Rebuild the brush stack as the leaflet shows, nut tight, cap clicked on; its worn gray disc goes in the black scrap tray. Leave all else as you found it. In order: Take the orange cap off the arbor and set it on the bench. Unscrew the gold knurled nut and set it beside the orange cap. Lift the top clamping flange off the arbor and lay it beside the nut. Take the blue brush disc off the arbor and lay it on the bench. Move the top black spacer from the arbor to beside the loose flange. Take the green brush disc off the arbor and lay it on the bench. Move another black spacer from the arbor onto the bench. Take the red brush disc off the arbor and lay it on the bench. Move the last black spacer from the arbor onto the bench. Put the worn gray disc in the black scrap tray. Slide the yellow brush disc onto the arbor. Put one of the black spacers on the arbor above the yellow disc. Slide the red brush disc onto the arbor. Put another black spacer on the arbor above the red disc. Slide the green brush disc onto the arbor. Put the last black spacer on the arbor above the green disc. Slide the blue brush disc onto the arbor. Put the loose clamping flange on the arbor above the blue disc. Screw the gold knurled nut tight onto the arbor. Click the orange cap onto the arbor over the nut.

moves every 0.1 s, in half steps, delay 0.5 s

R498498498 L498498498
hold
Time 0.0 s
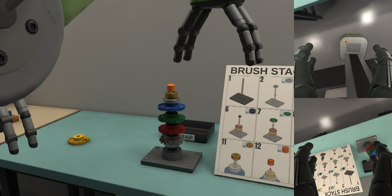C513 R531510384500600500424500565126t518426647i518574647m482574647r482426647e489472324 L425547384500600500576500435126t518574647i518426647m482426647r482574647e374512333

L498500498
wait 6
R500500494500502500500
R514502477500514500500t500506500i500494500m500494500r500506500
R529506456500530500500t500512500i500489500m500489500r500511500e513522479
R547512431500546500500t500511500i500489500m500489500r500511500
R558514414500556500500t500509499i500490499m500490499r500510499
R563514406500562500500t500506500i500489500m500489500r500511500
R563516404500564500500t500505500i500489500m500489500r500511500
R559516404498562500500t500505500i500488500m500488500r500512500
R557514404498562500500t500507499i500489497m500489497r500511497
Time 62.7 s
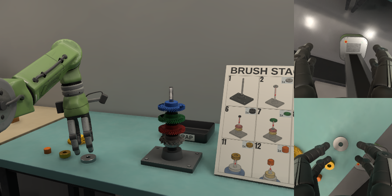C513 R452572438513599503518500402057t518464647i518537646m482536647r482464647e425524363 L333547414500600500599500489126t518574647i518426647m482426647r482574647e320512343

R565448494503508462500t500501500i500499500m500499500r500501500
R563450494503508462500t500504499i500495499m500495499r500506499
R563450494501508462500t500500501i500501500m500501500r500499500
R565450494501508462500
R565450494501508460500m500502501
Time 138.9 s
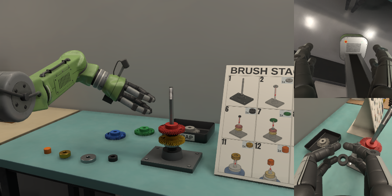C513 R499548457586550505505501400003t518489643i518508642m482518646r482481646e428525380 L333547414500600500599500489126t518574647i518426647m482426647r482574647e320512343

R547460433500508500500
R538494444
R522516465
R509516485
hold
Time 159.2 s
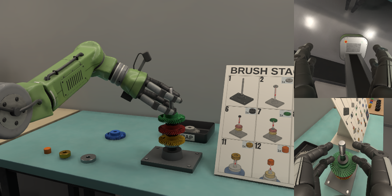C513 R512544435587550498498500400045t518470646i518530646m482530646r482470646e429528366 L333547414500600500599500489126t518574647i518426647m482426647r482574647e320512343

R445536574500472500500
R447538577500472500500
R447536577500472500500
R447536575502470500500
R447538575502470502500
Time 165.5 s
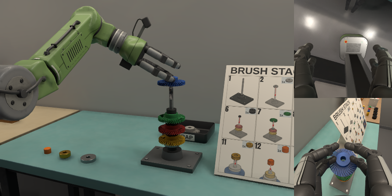C513 R515523435587550498498500400010t518485644i518511643m482522646r482478646e433521371 L333547414500600500599500489126t518574647i518426647m482426647r482574647e320512343

hold
hold
R500514498
R500534498
R498548498
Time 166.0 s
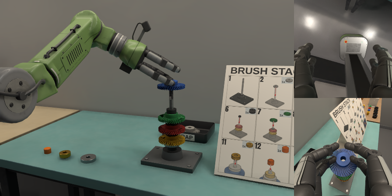C513 R515526435587550498498500400010t518485644i518511643m482522646r482478646e432522370 L333547414500600500599500489126t518574647i518426647m482426647r482574647e320512343

R498554498
R498546498t500496501i500505502m500493498r500507498
R498532498t500489503i500514504m500502500r500498500
R498516498t500485503i500519504m500508501r500492501
Ri500515502m500509501r500491501
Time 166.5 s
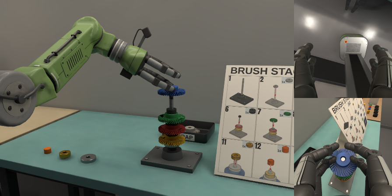C513 R515531435587550498498500400010t518485644i518511643m482522646r482478646e432523369 L333547414500600500599500489126t518574647i518426647m482426647r482574647e320512343

Rt500494500m500509500r500491500
Rm500507500r500493500
Rt500499500m500505500
hold
R488494499t500495500i500505500m500507500r500493500
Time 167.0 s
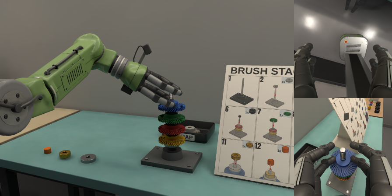C513 R515540435587550498498500400037t518472647i518526647m482526647r482474646e431526367 L333547414500600500599500489126t518574647i518426647m482426647r482574647e320512343

R468486500m500507500r500493500
R450476499m500503500r500497500
R436474500m500498500r500502500
R430486501499500508500
R426508501501496520500
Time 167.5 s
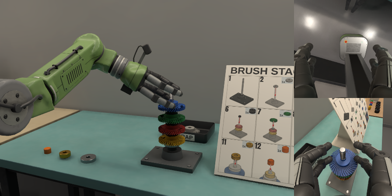C513 R515540435587550498498500400047t518468647i518531647m482534647r482466646e431526367 L333547414500600500599500489126t518574647i518426647m482426647r482574647e320512343

R428528503500494530500
R434542503500494536500
R436548504499494538500
R436548504499492538500
R438550502497492538500
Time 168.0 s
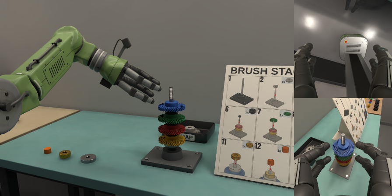C513 R497537436583556500500500400056t518464646i518536647m482537647r482463647e426525365 L333547414500600500599500489126t518574647i518426647m482426647r482574647e320512343

R440550502497492538500
R440548504497492540500
R440548504497492540500
R440550504495492538500
R440550502495492538500
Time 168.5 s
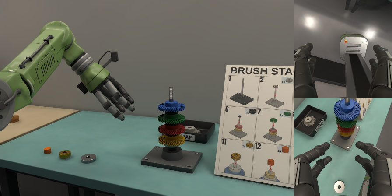C513 R480549437562578504506500400056t518464646i518536647m482537647r482464647e425525363 L333547414500600500599500489126t518574647i518426647m482426647r482574647e320512343

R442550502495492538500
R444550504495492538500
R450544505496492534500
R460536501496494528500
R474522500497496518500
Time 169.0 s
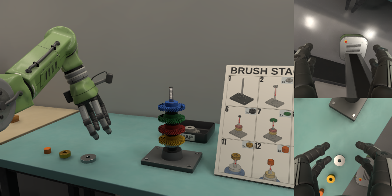C513 R462564438531595504514500401056t518464646i518536647m482536647r482464647e425525364 L333547414500600500599500489126t518574647i518426647m482426647r482574647e320512343

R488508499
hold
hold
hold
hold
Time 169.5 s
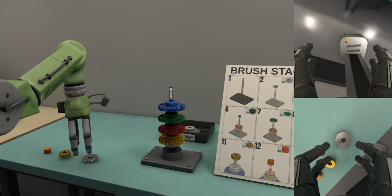C513 R448576439502600500520500402056t518464646i518536647m482536647r482464647e427526366 L333547414500600500599500489126t518574647i518426647m482426647r482574647e320512343

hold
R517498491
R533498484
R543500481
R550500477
